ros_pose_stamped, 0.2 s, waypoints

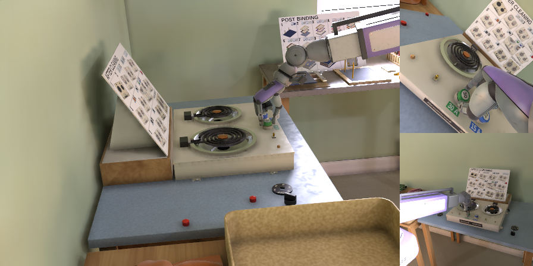R 681 -32 86, -2 1 -100, 97 25 -1, 7, tips 14 27 121, 15 66 123, 7 32 75, -8 28 68, -16 30 59. Base. Camera 731 1395 662, 11 -91 -39, -99 -9 -8
pose: {position: {x: 0.6807, y: -0.0318, z: 0.0855}, orientation: {x: -0.611, y: -0.792, z: 0.002, w: 0.009}}
gripper: {position: 0.0071}
thumb: {thumb_x: 0.0141, thumb_y: 0.0272, thumb_z: 0.1212}
index: {index_x: 0.0151, index_y: 0.0664, index_z: 0.1227}
middle: {middle_x: 0.0069, middle_y: 0.0323, middle_z: 0.0746}
ring: {ring_x: -0.0083, ring_y: 0.0280, ring_z: 0.0683}
little: {little_x: -0.0163, little_y: 0.0302, little_z: 0.0588}
base: {forward: 0.0000, left: 0.0000, turn_left: 0.000}

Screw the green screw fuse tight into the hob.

pose: {position: {x: 0.6810, y: -0.0309, z: 0.0862}, orientation: {x: -0.869, y: -0.495, z: 0.003, w: 0.005}}
gripper: {position: 0.0000}
thumb: {thumb_x: 0.0171, thumb_y: 0.0394, thumb_z: 0.1175}
index: {index_x: 0.0172, index_y: 0.0525, index_z: 0.1197}
middle: {middle_x: 0.0070, middle_y: 0.0318, middle_z: 0.0716}
ring: {ring_x: -0.0082, ring_y: 0.0279, ring_z: 0.0648}
little: {little_x: -0.0165, little_y: 0.0313, little_z: 0.0574}
